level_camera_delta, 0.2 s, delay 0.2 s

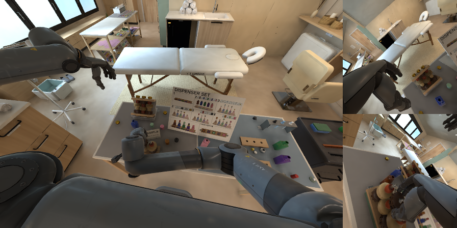R -157 575 252, 16 99 7, -39 0 92, 46, tips 16 17 123, 26 78 125, 6 80 125, -15 73 121. L -305 337 455, 0 100 -1, -25 -1 -97, 63, tips 17 -7 124, 27 -86 125, 6 -87 125, -16 -86 121. Base. Camera 1580, 0 79 61, 100 0 0

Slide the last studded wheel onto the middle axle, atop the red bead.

R501514500500500500486t501513498i499492499m500495499r500500500 L500500500500500500501t500500500i500500500m500500500r500500500 B500500500
